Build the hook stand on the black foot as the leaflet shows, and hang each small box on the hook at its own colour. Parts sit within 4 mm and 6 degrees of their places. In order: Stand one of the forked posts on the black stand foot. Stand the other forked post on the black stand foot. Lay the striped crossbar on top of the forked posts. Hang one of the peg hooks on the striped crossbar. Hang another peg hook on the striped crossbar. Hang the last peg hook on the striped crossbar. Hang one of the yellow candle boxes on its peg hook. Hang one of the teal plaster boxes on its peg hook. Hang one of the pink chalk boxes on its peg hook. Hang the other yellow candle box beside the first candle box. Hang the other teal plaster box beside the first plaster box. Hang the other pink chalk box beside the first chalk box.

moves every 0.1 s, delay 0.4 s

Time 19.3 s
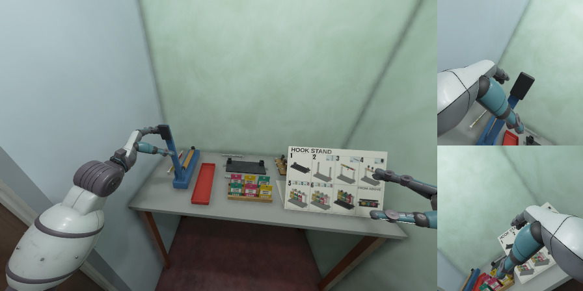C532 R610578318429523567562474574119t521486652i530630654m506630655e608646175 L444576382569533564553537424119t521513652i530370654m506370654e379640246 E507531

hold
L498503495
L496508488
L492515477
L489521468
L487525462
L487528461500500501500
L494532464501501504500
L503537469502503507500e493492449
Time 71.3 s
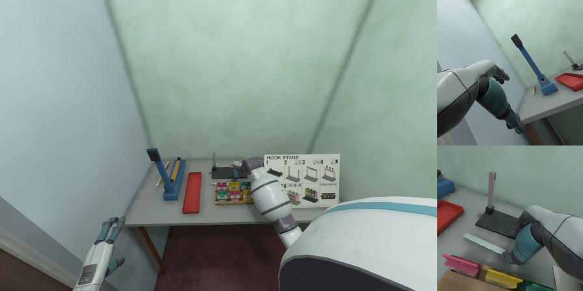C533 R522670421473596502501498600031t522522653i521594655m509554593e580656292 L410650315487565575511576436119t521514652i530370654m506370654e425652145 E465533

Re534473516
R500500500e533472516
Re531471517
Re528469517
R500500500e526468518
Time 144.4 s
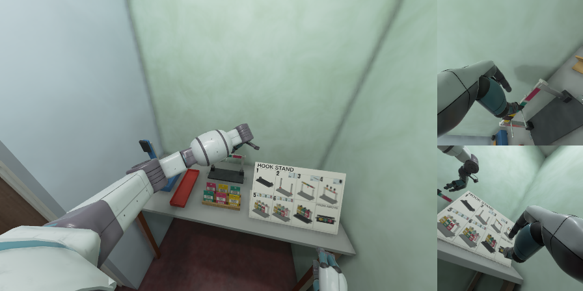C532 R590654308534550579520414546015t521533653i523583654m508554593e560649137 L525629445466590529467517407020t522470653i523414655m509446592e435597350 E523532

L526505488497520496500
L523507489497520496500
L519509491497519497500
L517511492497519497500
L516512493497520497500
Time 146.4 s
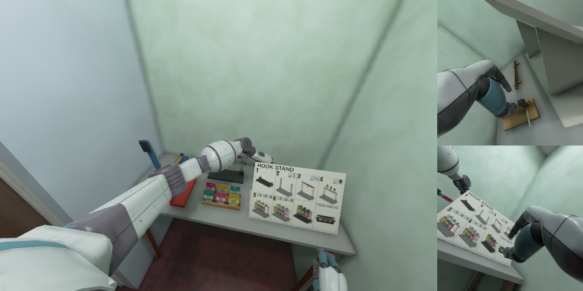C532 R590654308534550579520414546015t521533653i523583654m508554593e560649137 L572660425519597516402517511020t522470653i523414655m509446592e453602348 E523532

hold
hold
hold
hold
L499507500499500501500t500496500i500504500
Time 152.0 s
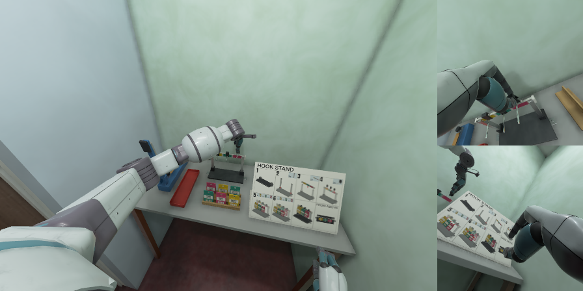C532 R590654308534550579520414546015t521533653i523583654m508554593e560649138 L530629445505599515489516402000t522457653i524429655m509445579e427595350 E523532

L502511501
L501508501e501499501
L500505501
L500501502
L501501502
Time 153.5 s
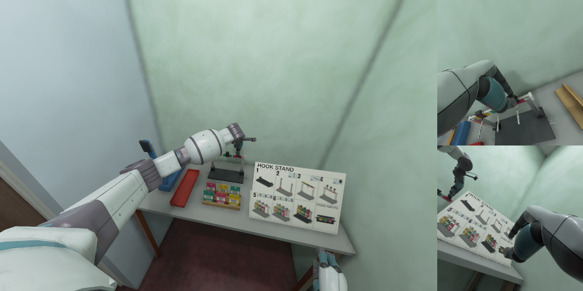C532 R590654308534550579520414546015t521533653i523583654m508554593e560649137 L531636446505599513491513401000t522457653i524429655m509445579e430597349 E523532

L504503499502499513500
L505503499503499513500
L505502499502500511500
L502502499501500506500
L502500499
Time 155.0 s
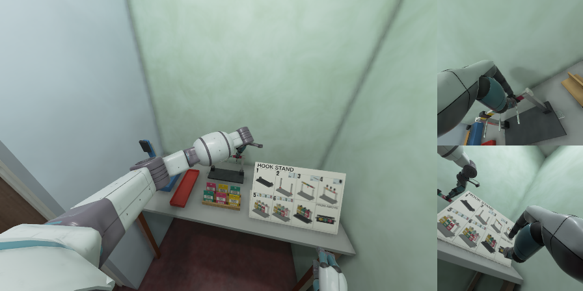C532 R590654308534550579520414546015t521533653i523583654m508554593e560649138 L531639446485597517489515402001t521458653i524428655m509445579e438595351 E523532

Lt500506500i499493500m500500502
Lt500506500i499492500m500500505
Lt500504500m500501505
Lm500501509
Lm500500505
Lm499499505
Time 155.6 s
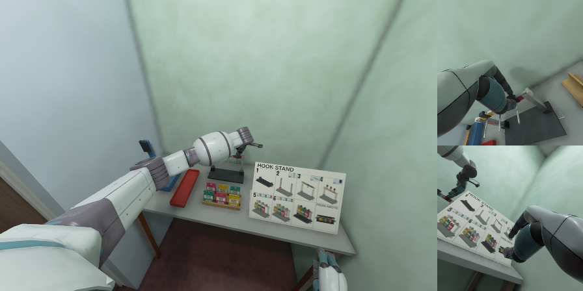C532 R590654308534550579520414546015t521533653i523583654m508554593e560649137 L531639446485597517489515402007t521462653i524424655m509445579e438595351 E523532

Lm499500503
L500499500m500500503
L500495500m500500502
L500489500m500500502
L499478497e496489504
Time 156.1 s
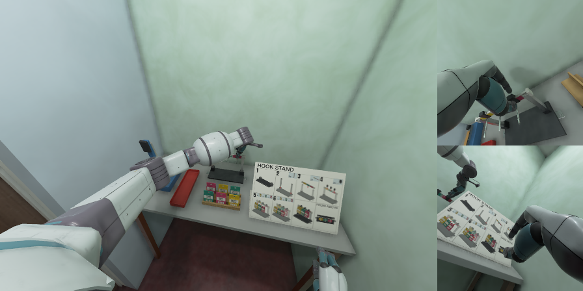C532 R590654308534550579520414546015t521533653i523583654m508554593e560649138 L531639446485597517489515402013t521466653i523418655m509445589e438595351 E523532

L497471491
L492479473501499499500
L488496455501498497500
L485507446502497496500e465515487
L485508445502497496500e466513487
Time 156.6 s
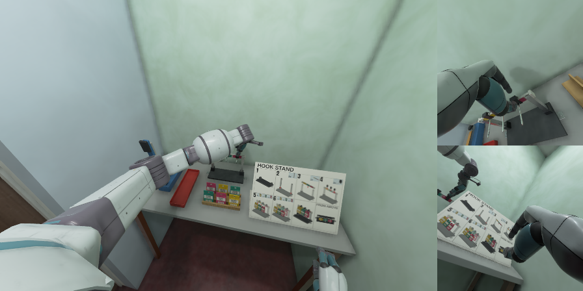C532 R590654308534550579520414546015t521533653i523583654m508554593e560649137 L531634446485597517489515402013t521466653i523418655m508446593e437593352 E523532

L486512445501497497500e470514485
L487518446501497497500e473517484
L487518448501497497500e475516483
L487522448501497497500e477517482
L487523451501497497500e479516482
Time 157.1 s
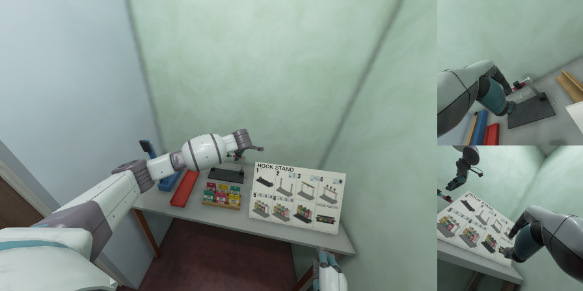C532 R590654308534550580520413546015t521533653i523583654m508554593e561649138 L526630427489597520492519402013t521466653i523418655m508446593e421597347 E523532

L489526454501498497500e482517482
L491528462501498498500e485516484
L492530469500498498500e489515485
L494526480500499499500e492511489
L497519490
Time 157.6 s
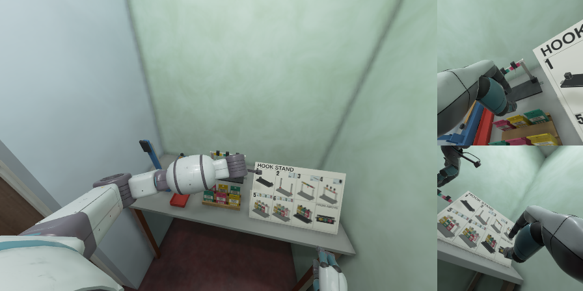C532 R590654308534550580520414546015t521533653i523583654m508554593e561649138 L519640396495597524499524403013t521466653i523418655m508446593e408606338 E523532

L499511496
L500505498
hold
hold
hold
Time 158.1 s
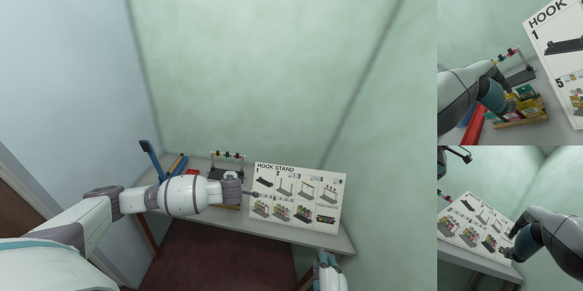C532 R590654308534550579520414546015t521533653i523583654m508554593e560649137 L515653382498597526502526403013t521466653i523418655m508446593e402612331 E523532

L500506499t500496500i500505500
L501512498500499501500t500494500i500506500
L501514498i501507500
L501511499t500495500i501507500
L500508500t500495500i501506500
L500506500t500495500i501507500
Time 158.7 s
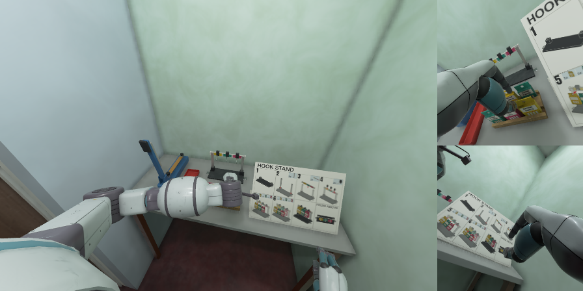C532 R590654308534550580520414546015t521533653i523583654m508554593e560649137 L515655381498597525502525403012t521465653i523419655m508446593e402613330 E523532

L500503500t500495500i501507500
Lt500495500
Lt500495500i500504499
Lt500499499i500503499
Lt501493497i502509497m500500498
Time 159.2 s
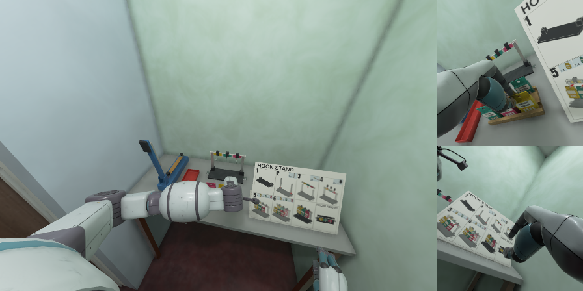C532 R590654308534550579520414546015t521533653i523583654m508554593e560649137 L516660381497597525503525403000t521456653i524430656m508446593e403616329 E523532

Lt502487495i503516495m500501496
L500498500t502482494i503519493
L500491500m500500496
L500481500t502482494m500500496e499491505
L500469500m500500496e500487508
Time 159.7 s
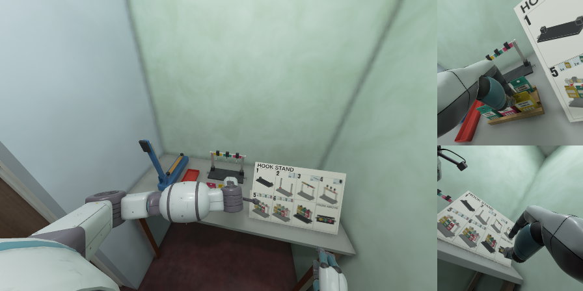C532 R590654308534550579520414546015t521533653i523583654m508554593e560649137 L516660380497597525502525403000t521453653i525434655m508446592e403616329 E523532

L500460500m500500496e501486510
L499458499e502487511
L499456501m500500496e502486512
L496456508500500500500e500483511
L492460516501500500500m500499497e496481509
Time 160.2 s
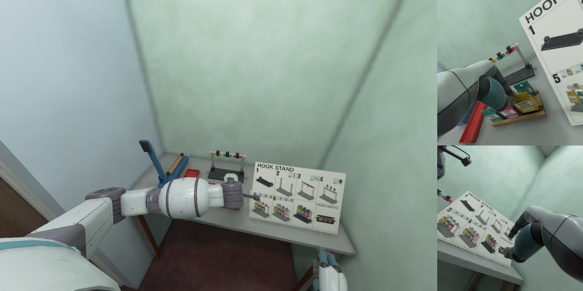C532 R590654309534550580520413546015t521533653i523583654m508554593e561649138 L516653381497597526503526403000t521452653i525436655m508446586e403613331 E523532

L486471529502500500500e488482505
L481485540503501499500e481484500
L477497546504501499500m500499499e477486496
L476503548505500498500e478489494
L476508548505500498500e480492493
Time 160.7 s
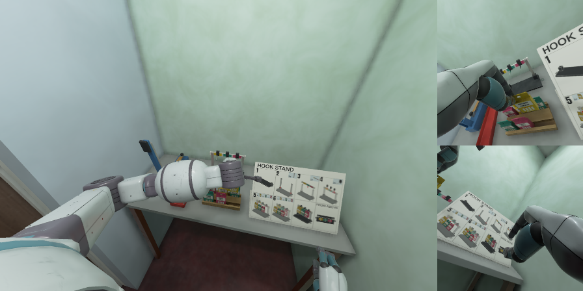C532 R590654308534550580520413546015t521533653i523583654m508554593e560649138 L514630384497596526503526404000t521452653i525436655m508446581e402604336 E523532

L476513547504501499500e483494492
L477517546505501499500e485497492
L478520544505501498500e488499492
L479526539504501498500e491503493
L481522535505500498500e494503495
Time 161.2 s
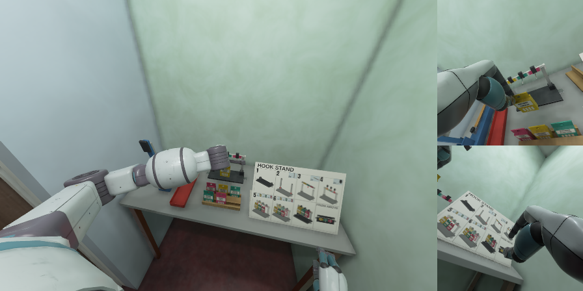C532 R590654308534550579520414546015t521533653i523583654m508554593e560649137 L502628408499595532502532405000t521452653i525436655m508444579e392597335 E523532

L487518526
L494512517
L498506508
hold
L499501500
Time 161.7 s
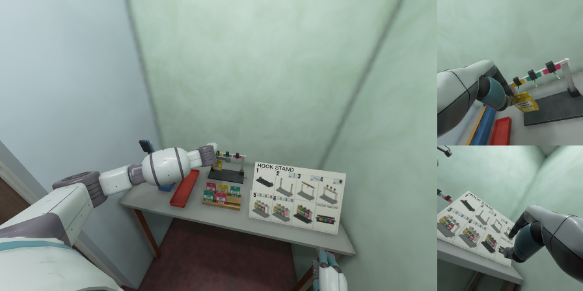C532 R590654308534550579520414546015t521533653i523583654m508554593e560649137 L491638430501592538502538408000t521452653i525436655m508444579e388597332 E523532

hold
hold
hold
L501501505499499499500
L502503510497499498500
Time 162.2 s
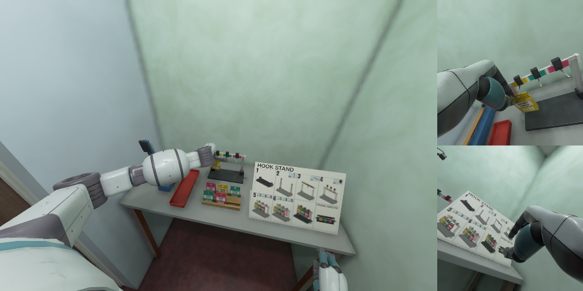C532 R590654308534550580520414546015t521533653i523583654m508554593e560649137 L489641435501592540502540408000t521452653i525436655m508444579e388598332 E523532

L503503515497499498500
L504501517498499500500
L504500518498500500500
L504500518t504482494
L503501515499500500500
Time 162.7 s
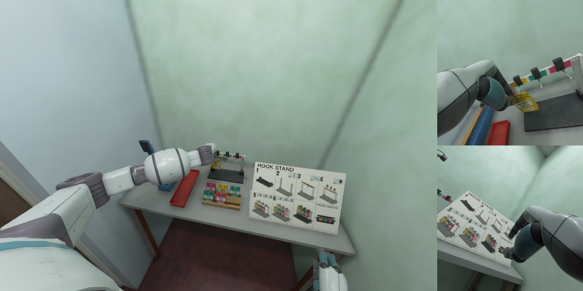C532 R590654308534550579520414546015t521533653i523583654m508554593e560649137 L490642438503593537504537407000t521452653i525436655m508444579e389598332 E523532

L502501511
L500500506
L500501502
hold
hold
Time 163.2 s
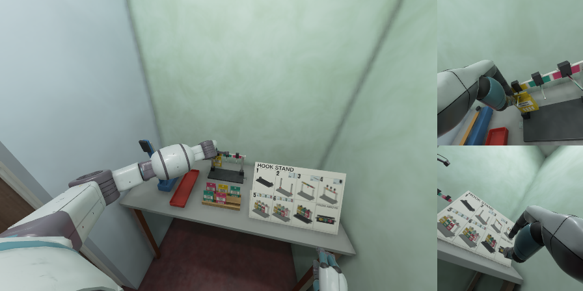C532 R590654308534550579520414546015t521533653i523583654m508554593e560649137 L491643446502594534504534406000t521452653i525436655m508444579e396599336 E523532

hold
L500500499t502491497i502509497
L500500499501501501500t499500500i500501500
Lt500501500i500499500
L500500499500500500500
L500499500t501500500
